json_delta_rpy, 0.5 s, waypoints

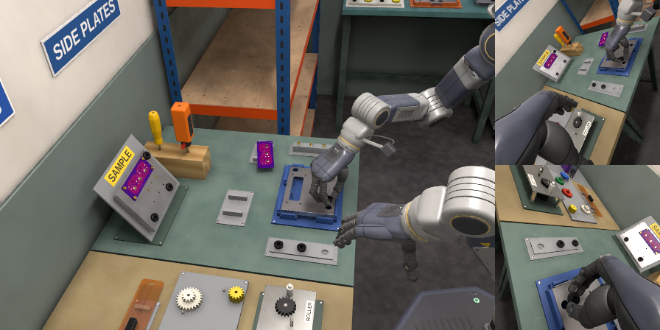R 484 -124 62, 1 1 -100, 91 41 1, 15, tips 14 31 124, 24 59 126, 7 62 125, -10 42 58, -22 41 53. L 480 220 253, 0 0 -100, -62 78 0, 96, tips 15 12 123, 21 -106 124, 4 -106 125, -13 -107 122, -28 -104 102. Base. Camera 702 708 864, -2 -78 -63, -100 7 -6

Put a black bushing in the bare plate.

{"right": {"position": {"x": -1.6, "y": -4.7, "z": -8.5}, "rotation": {"roll": -0.2, "pitch": 0.3, "yaw": 0.1}, "grip": 0.01, "thumb": {"thumb_x": 1.0, "thumb_y": 5.0, "thumb_z": -1.0}, "index": {"index_x": -1.1, "index_y": -1.9, "index_z": -1.0}, "middle": {"middle_x": -0.2, "middle_y": -2.7, "middle_z": -1.0}, "ring": {"ring_x": 0.0, "ring_y": 0.0, "ring_z": 0.8}, "little": {"little_x": -0.1, "little_y": 0.0, "little_z": 0.7}}, "left": {"position": {"x": 0.2, "y": 0.1, "z": -0.1}}, "base": {"forward": 0.1, "left": 0.1, "turn_left": 0.0}}
